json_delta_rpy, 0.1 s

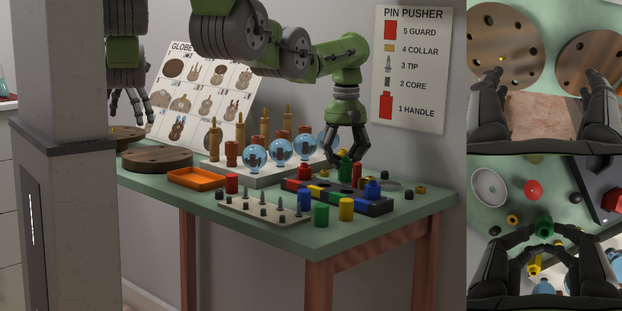R 549 28 46, 0 0 -100, -93 38 0, 21, tips 18 -18 145, 18 19 145, -18 5 140, -18 -5 140. L 196 495 109, 0 0 -100, 34 -94 0, 126, tips 18 74 147, 18 -74 147, -18 -74 147, -18 74 147. Base. Camera -422 -1125 448, 49 84 -25, 86 -50 0

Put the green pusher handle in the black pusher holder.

{"right": {"position": {"x": -7.5, "y": -0.9, "z": 9.2}, "rotation": {"roll": 0.0, "pitch": 0.0, "yaw": 3.2}, "grip": 0.05}}
